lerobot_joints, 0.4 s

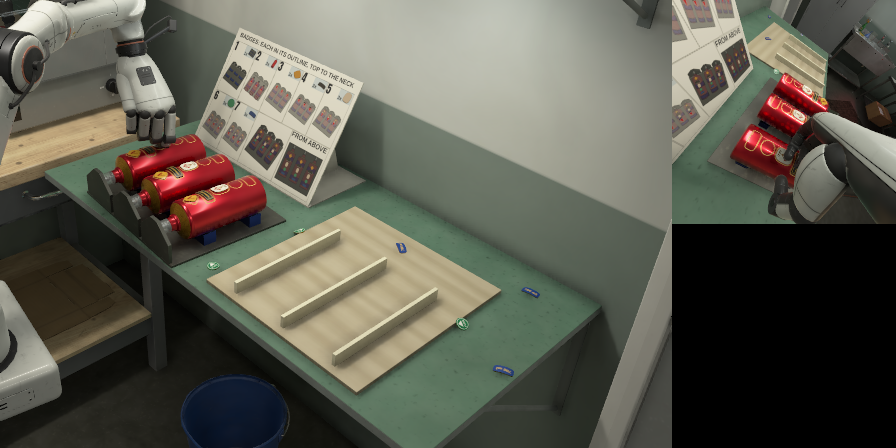R joints -39 37 63 -56 116 92, 587 351 107, 1 25 -97, -1 -97 -25, 15, tips 24 40 155, 25 92 156, 9 62 105, -14 57 94, -31 55 84. Torso joints 467. Base. Camera -87 -1138 949, 53 65 -55, 80 -60 7
{"j1.pos": -39.5, "j2.pos": 36.7, "j3.pos": 63.5, "j4.pos": -56.0, "j5.pos": 116.0, "j6.pos": 92.5, "grip.pos": 11, "thumb_x.pos": 23.9, "thumb_y.pos": 40.3, "thumb_z.pos": 154.5, "index_x.pos": 24.7, "index_y.pos": 92.0, "index_z.pos": 155.7, "middle_x.pos": 9.1, "middle_y.pos": 61.5, "middle_z.pos": 104.9, "ring_x.pos": -14.2, "ring_y.pos": 57.1, "ring_z.pos": 93.7, "little_x.pos": -30.7, "little_y.pos": 55.1, "little_z.pos": 84.3, "t1.pos": 466.6, "forward.pos": 0.0, "left.pos": 0.0, "turn_left.pos": 0.0}

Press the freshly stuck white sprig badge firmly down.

{"j1.pos": -33.7, "j2.pos": 29.6, "j3.pos": 70.5, "j4.pos": -50.6, "j5.pos": 111.5, "j6.pos": 78.1, "grip.pos": 15, "thumb_x.pos": 23.9, "thumb_y.pos": 37.3, "thumb_z.pos": 154.6, "index_x.pos": 23.6, "index_y.pos": 96.7, "index_z.pos": 156.9, "middle_x.pos": 9.1, "middle_y.pos": 61.3, "middle_z.pos": 104.4, "ring_x.pos": -14.3, "ring_y.pos": 56.7, "ring_z.pos": 93.2, "little_x.pos": -29.9, "little_y.pos": 55.1, "little_z.pos": 83.8, "t1.pos": 466.5, "forward.pos": -0.1, "left.pos": 0.1, "turn_left.pos": 0.0}
